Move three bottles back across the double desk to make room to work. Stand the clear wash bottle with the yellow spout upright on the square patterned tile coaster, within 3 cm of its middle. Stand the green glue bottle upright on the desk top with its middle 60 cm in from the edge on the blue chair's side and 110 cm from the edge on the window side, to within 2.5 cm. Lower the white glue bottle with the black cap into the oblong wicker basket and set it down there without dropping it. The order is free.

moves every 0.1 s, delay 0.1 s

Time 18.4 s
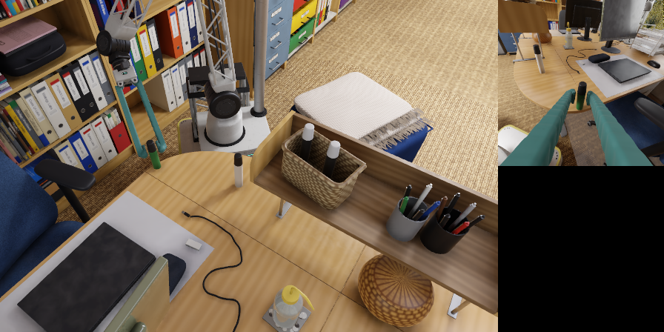C549 R414734470534560428410500457038e459574568

hold
R500500500500500500500
R500500501500500500479
hold
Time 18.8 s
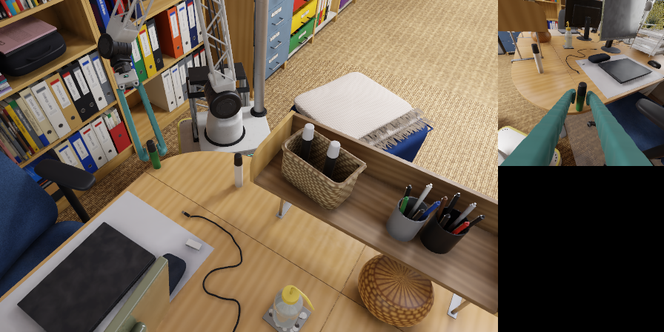C549 R414735469534560428410500457038e458574568

hold
hold
hold
hold
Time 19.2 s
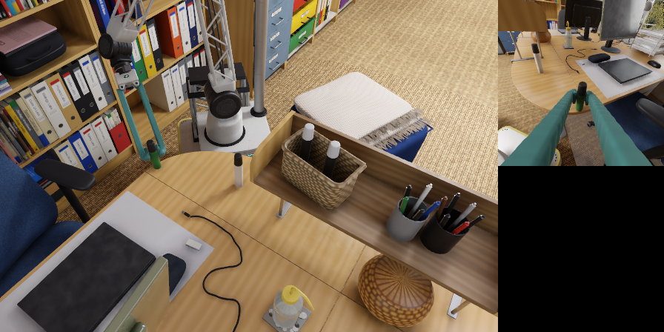C549 R414735469534560428410500457029e458574568

hold
R500497500
R500492500
R500486500
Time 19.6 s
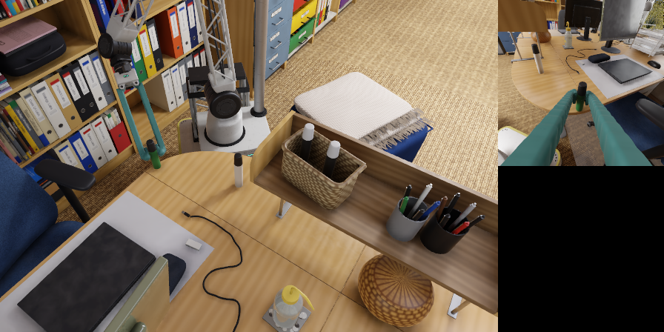C549 R414734469534560428410500457028e460574569

R500480500
R500480499
R500484500
R500491500
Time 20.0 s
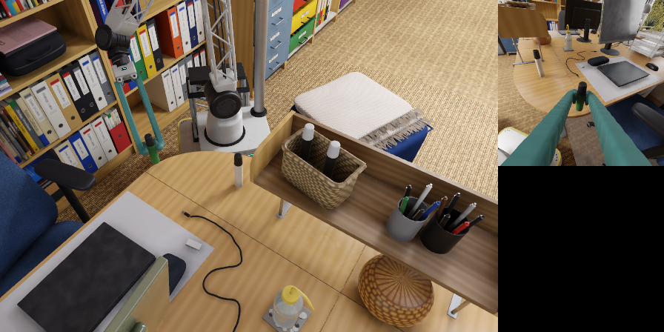C549 R414726469534561428410500457028e468573571

R500496500
hold
hold
R501499499
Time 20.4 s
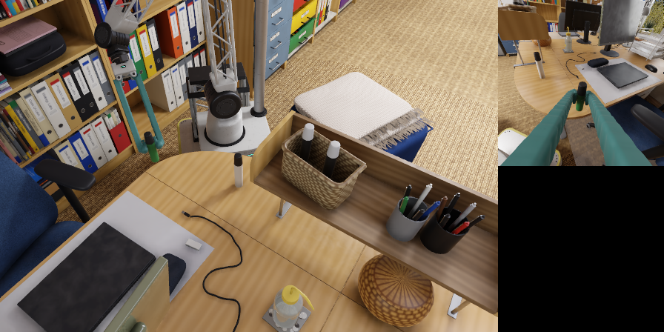C549 R414725469534560428410500457028e468573571

R505496494500499500500
R510492488500498500500
R519489479500497500500
R526486471499497500500
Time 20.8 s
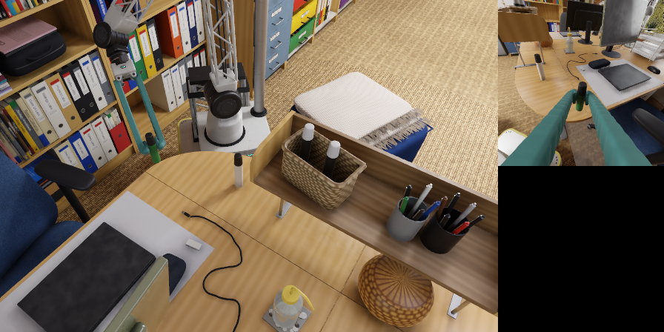C549 R418722463536561430411501455028e471573572

R530487467498496500500
R531489467497496499500
R531492467497496498500
R531494468498496499500
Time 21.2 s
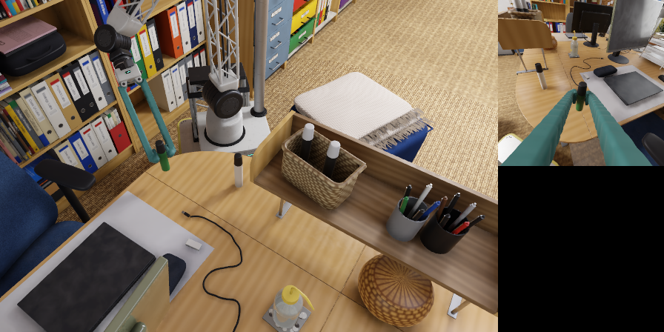C549 R431718449540562432414500449028e475573574

R531496467498496499500
R532497467497497499500
R533499467497497498500
R534499467498497498500
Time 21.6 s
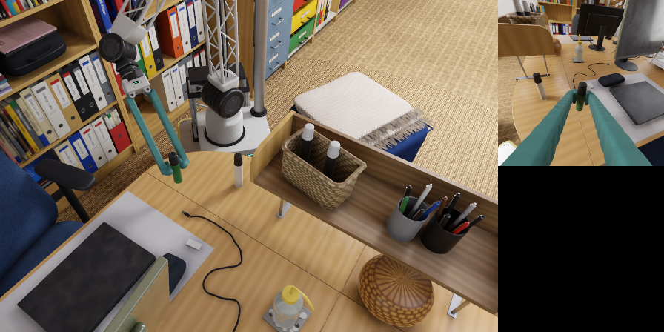C549 R445716434544562435417500444028e472573573

R535499466498497499500
R536499466498497499500
R536499465498497499500
R537499465498497498500
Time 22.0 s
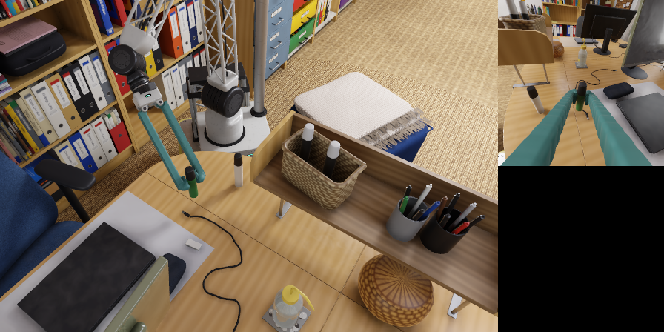C549 R460716418547562437420500440028e469573569

R539498464498497498500
R539498463498497498500
R539499463498497499500
R539500463498497499500
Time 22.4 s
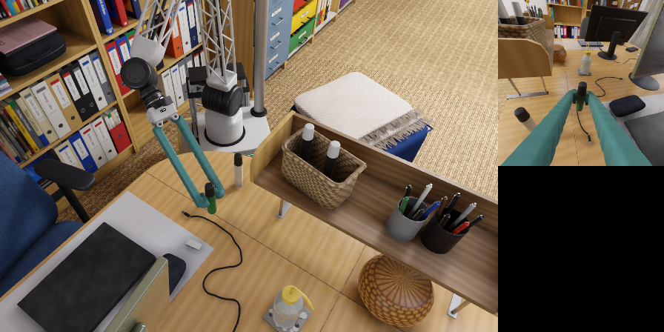C549 R476716402550562439423500436028e466574560

R540501464498497498500
R539502464498497498500
R539504464498497498500
R539505464498497498500
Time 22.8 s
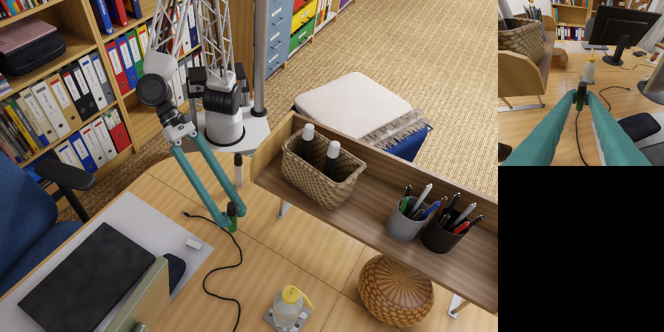C549 R493716386553562442426500433028e465575548

R539507464
R539510464498498498500
R539514465499497499500
R532521471
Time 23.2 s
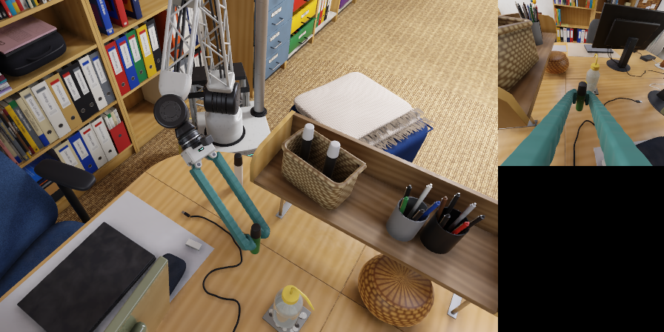C549 R508720372555561443428500431028e465577536

R525527478499498499500
R514527486498499498500
R505524494
R499518499
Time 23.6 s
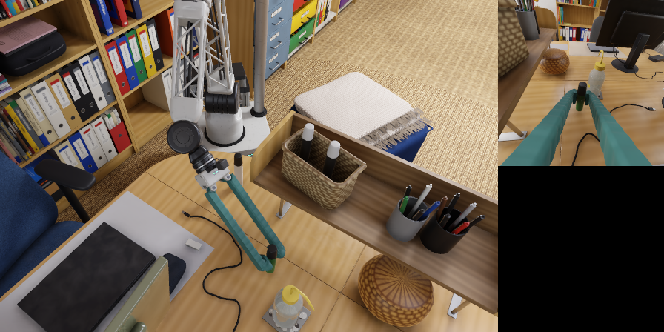C549 R517731363557560444430500429028e466582518

R499514500
R499508500
hold
hold
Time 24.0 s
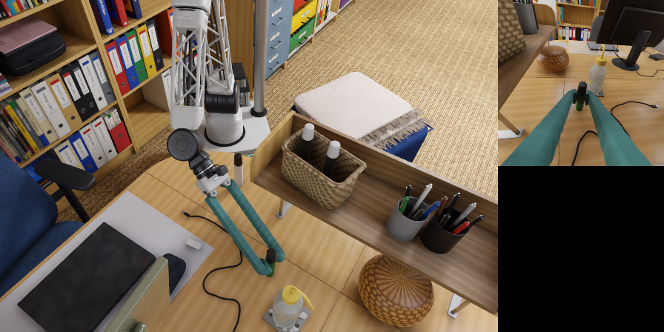C549 R517735363557560444430500429028e466583515

hold
R500500500500500500530
hold
hold
hold
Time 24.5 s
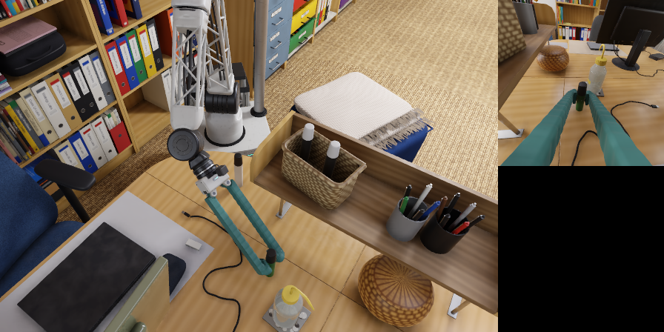C549 R517735363557560444430500429030e466583515

hold
hold
hold
hold
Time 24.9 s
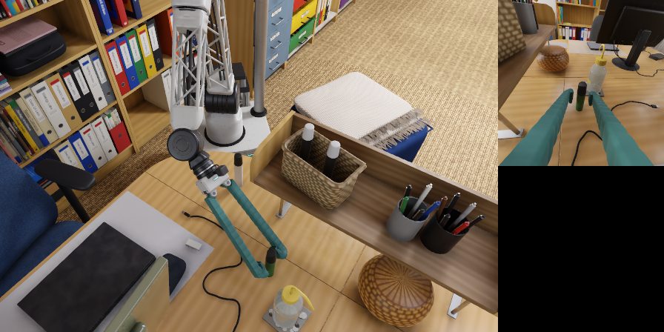C549 R517735363557560444430500429058e466583515

hold
hold
R496495504
R492488508500500500517
R485480514
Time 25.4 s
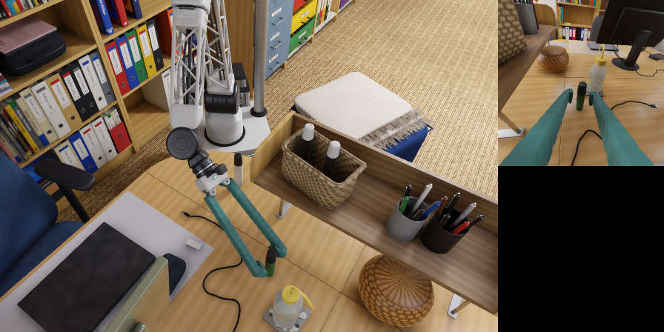C549 R515733365557560444430500429058e465582518

R480475519
R473473524500498500500
R468476527500497501500
R463482529501495500500
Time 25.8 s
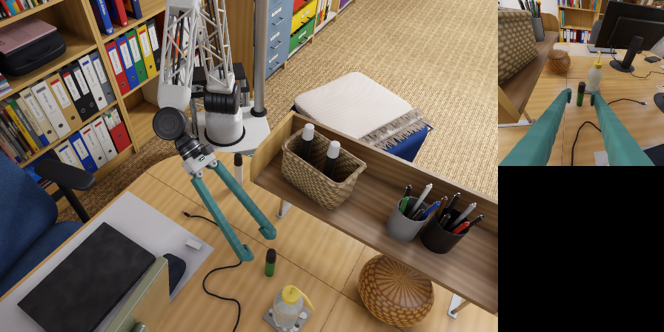C549 R504722375558559444431499428075e463578531

R461488530501494500500
R460493531501493500500
R462493535501492500500
R466492538501492501500
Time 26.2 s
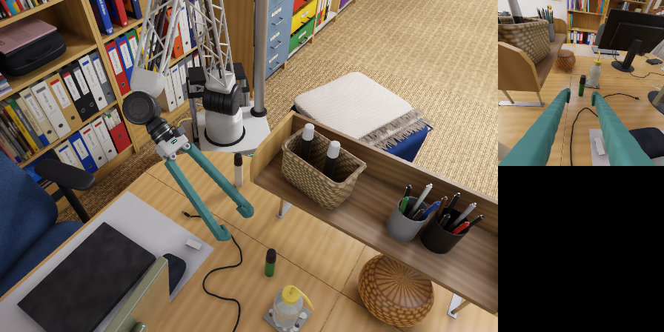C549 R488718389563559450438500422075e458577537

R471490541501493501500
R476487544501494501500
R480484545501494500500
R484481546501494500500
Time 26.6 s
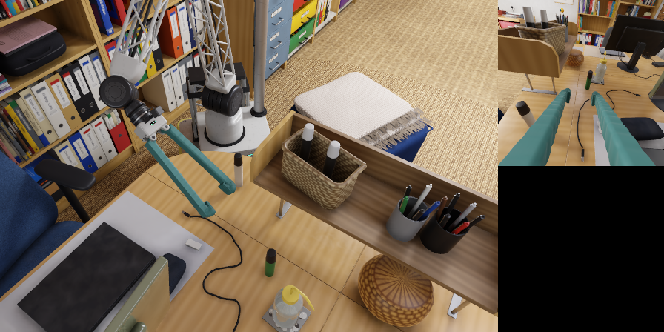C549 R477712408567558454444499417075e458576548

R486481546502494501500
R489482548502493501500
R492484549502493500500
R497489550502494500500
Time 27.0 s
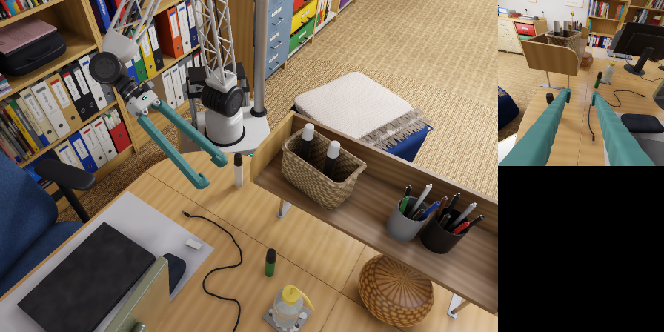C549 R473704429570558459450499413075e463574560

R503495550501494500500
R508501547501494500500
R510505542502495500500
R509505533502495500500
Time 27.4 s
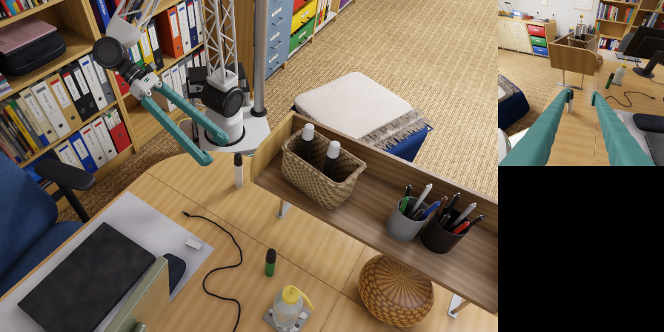C549 R476704449572558463455499411075e470573571

R507504521
R504502510
hold
hold
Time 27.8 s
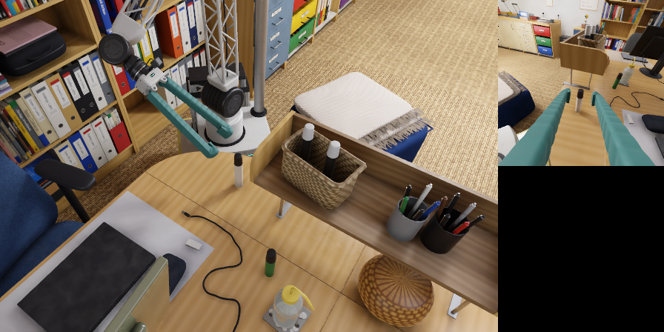C549 R478705455573558465457500410075e472573573

R505504498501499500477
R511509495
R519515492
R524519490
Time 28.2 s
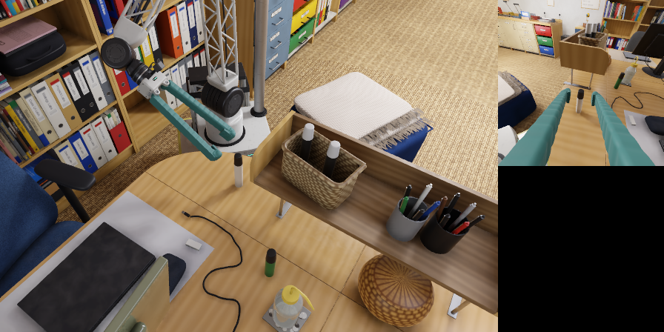C549 R482709453574559467458501409068e470573571

R525519490
R522517491499501500478
R517514492
R512510495
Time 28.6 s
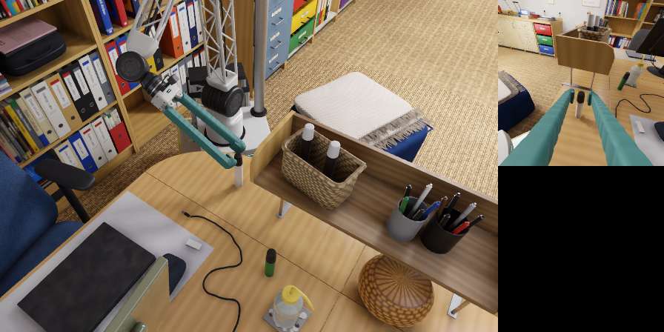C549 R491715449574559467459501409043e469573568

R506504497
hold
hold
R500500501500500500479
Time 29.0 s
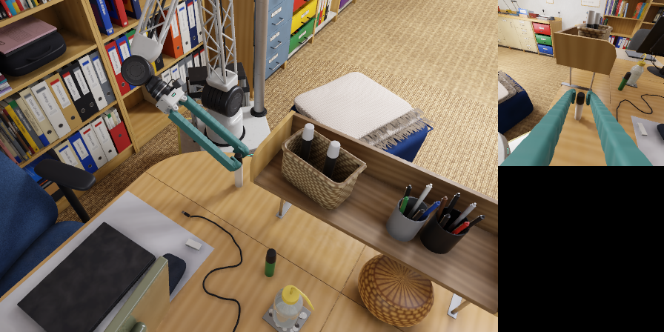C549 R493717447574559466458500409038e468573567

hold
hold
hold
hold
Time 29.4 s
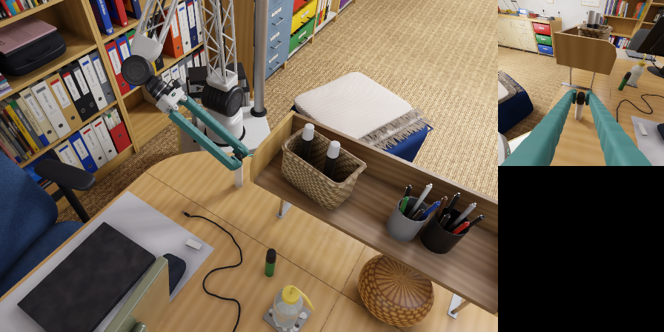C549 R493717448574559466458500409029e468573567

hold
hold
hold
hold
R500495500
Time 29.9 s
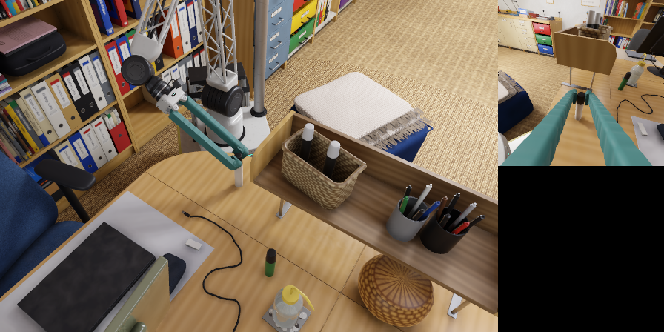C549 R493717448574559466458500409028e468573567

R500489500
R500483500
R500480499
R500482499
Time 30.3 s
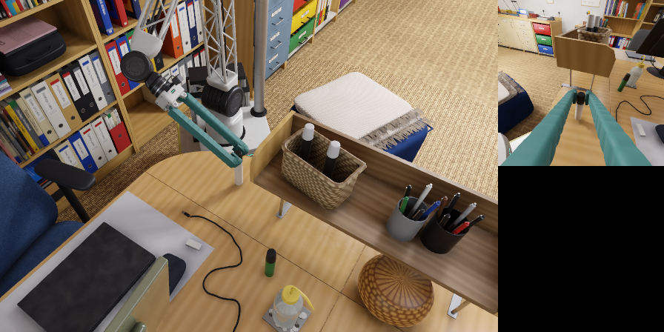C549 R493712448573559466458500409028e471573572

R500487500
R500493500
hold
hold
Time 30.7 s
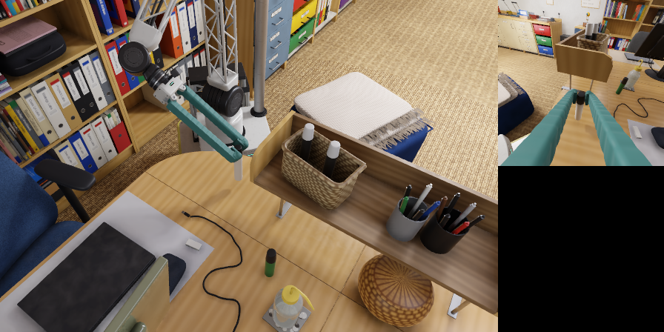C549 R493707448573559466458500409028e472573574

R500492499
R501482497
R501469494
R501459491
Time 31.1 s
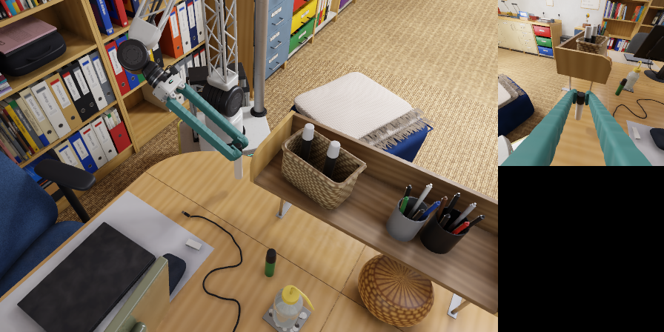C549 R493702447573559467458500409028e474573577

R501451490499499499500
R500448490
R500447490499499497500
R501447490499499497500
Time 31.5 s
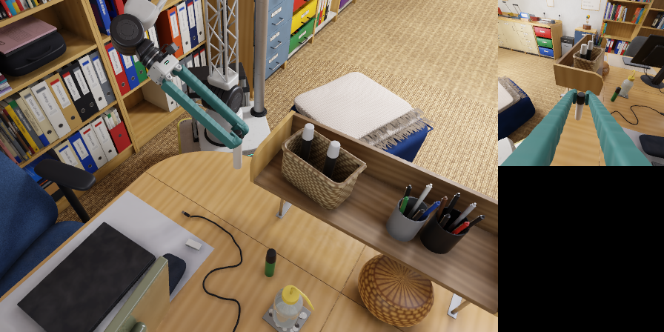C549 R493681442573561467459500409028e477574582

R502447490
R504447490
R507447490
R510448489499502498500
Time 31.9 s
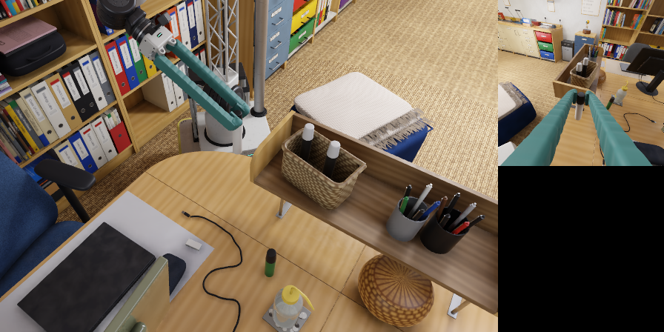C549 R494658438573561468460500408028e478574584

R514449488498503497500
R519450488498505497500
R524454488499506497500
R529457487498507498500
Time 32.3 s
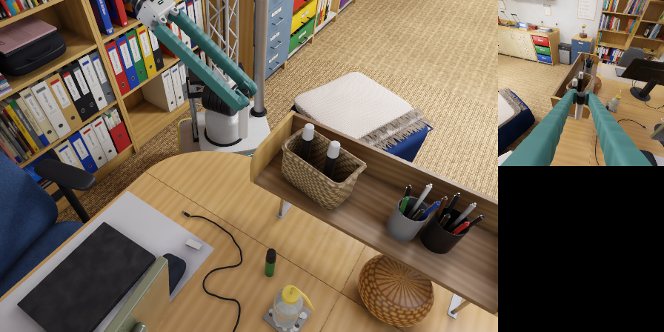C549 R500639434572560465456500410028e478574587

R534461484498507498500
R538466483498508497500
R539473483498508497500
R537479485498507497500
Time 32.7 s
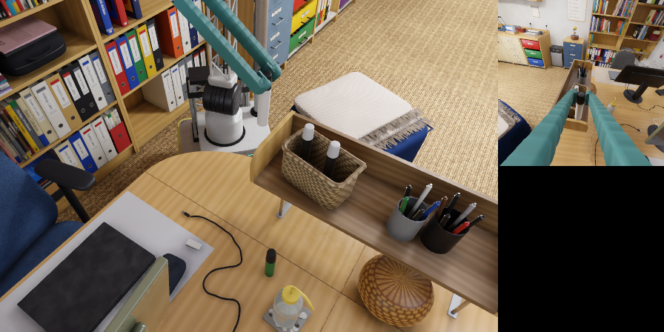C549 R516620426567561458446500416028e476575595

R536485485498507497500
R535491486498507498500
R535494488498506498500
R534498490499506498500
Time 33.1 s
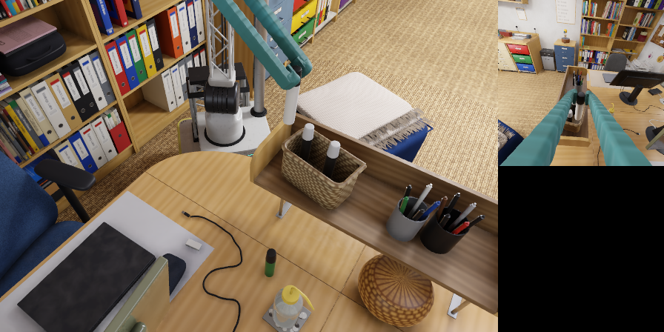C549 R532614420563560450438500422028e472575598

R534504491499506498500
R532507493499506498500
R526510496499505499500
R519510499499503499500
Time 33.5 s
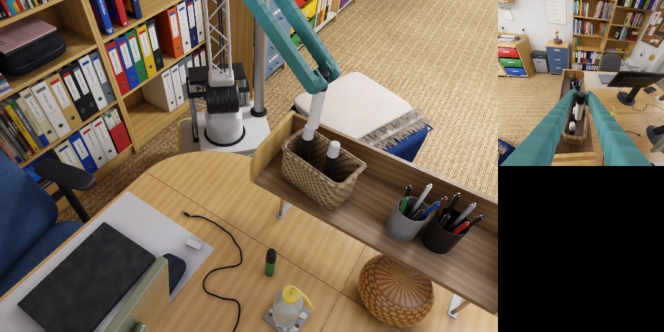C549 R546616416558559444431500428028e467576600

R510507500
hold
hold
hold
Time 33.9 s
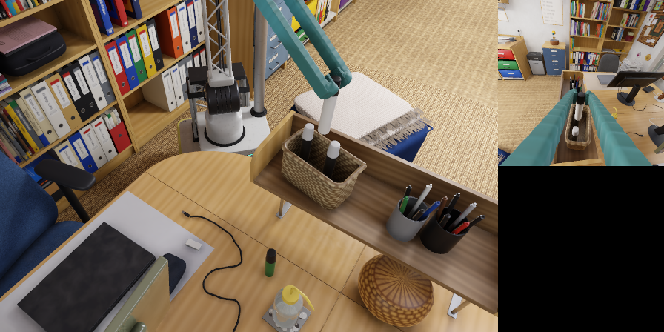C549 R549618415558558443430500429028e466576601

hold
hold
R500508500
R500518500
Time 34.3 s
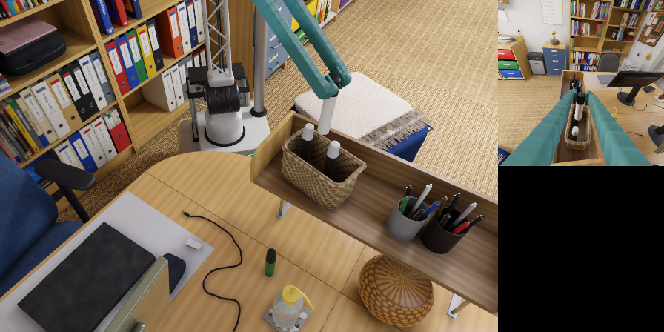C549 R549619415558559443430500429028e466576601

R500529500
R499536501
R499541501
R499543501501501501500
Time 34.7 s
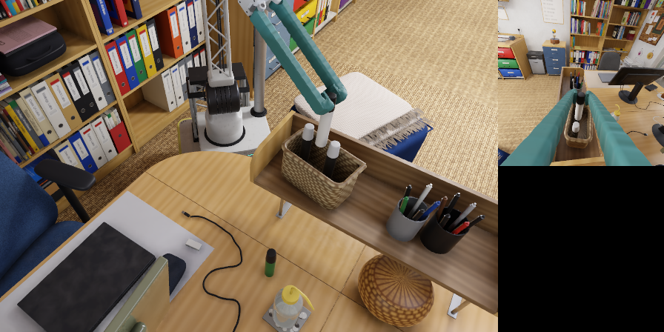C549 R549634415558558443430500429028e466576603

R500544500
R500543500
R500541500
R499538501
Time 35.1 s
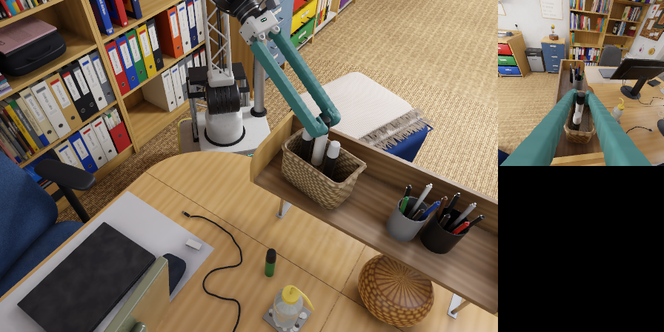C549 R549653415558558442429500429028e466576602

R499530501
R499521500
R500515500
R500511500
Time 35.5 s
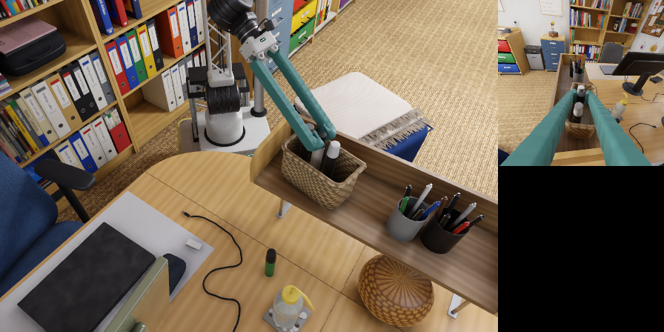C549 R549663415557558443429500429028e466576600

R500505500
hold
hold
R500501500500500500511
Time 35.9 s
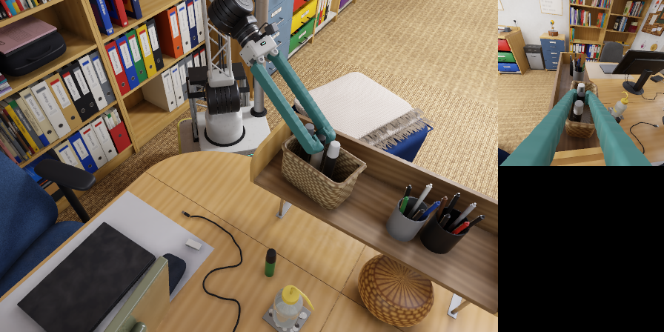C549 R549664415557559443429500429028e466576600

hold
hold
hold
hold
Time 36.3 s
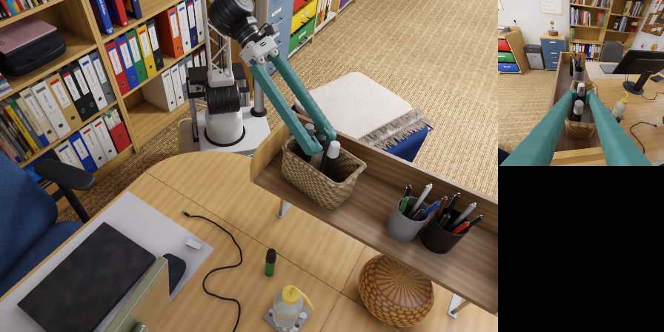C549 R549665415557558443429500429039e466576600

hold
R498498503
R494495506
R488490511
R482487516
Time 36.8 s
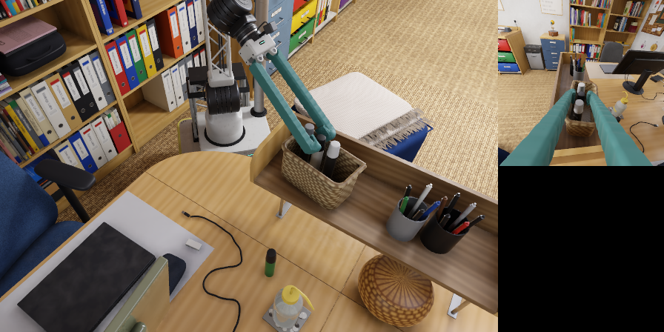C549 R547663417558558443429500429039e466576603

R478485521500500501520
R476485522
R478487520
R484491515
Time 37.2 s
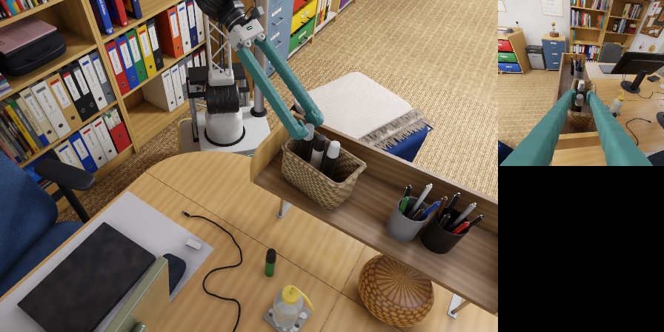C549 R538657426558558442429500429044e468579616

R490496508
R496499503
hold
hold
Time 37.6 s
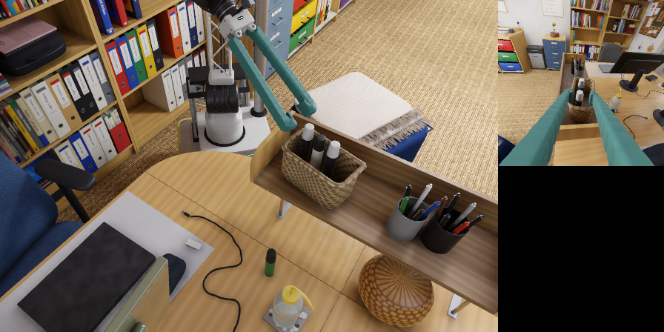C549 R535655430557559443429500429059e469580618

hold
hold
hold
hold
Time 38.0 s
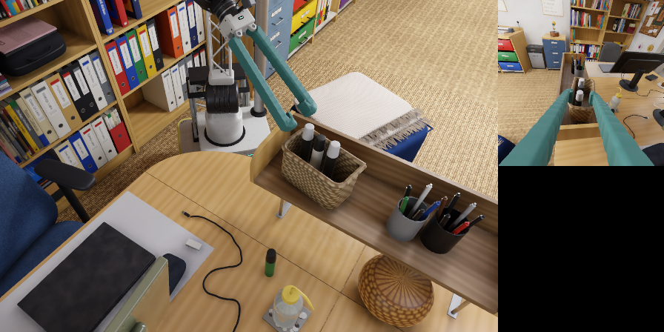C549 R535655430557559443429500429059e469579618

hold
hold
hold
hold
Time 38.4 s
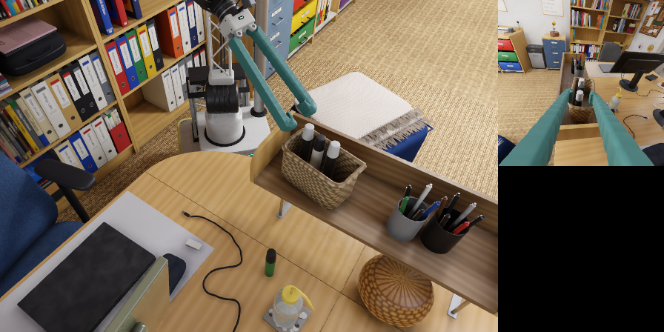C549 R535655430557559443429500429059e469579618

done
